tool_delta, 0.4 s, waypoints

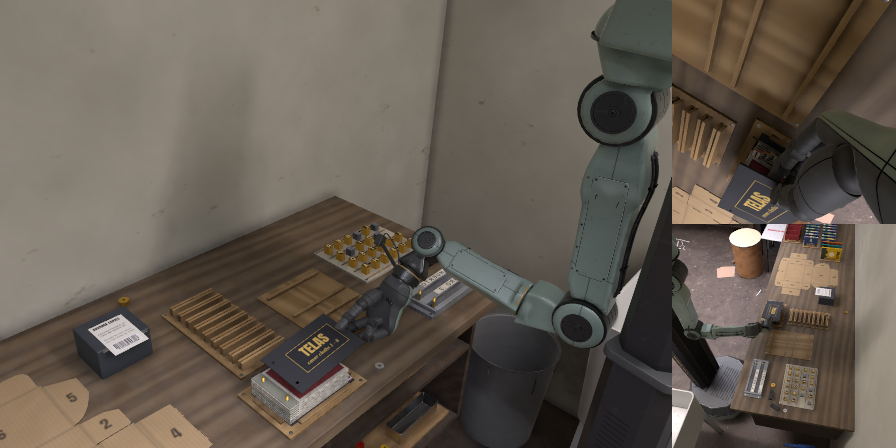R 41 808 1016, -78 8 -62, 6 100 6, 0, tips 19 47 148, 31 63 150, 8 65 149, -14 52 67. Base. Camera 899, 2 48 88, 100 -3 0

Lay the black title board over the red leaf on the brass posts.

R499499503499500501500t502518493i497491496m499493496r500500500
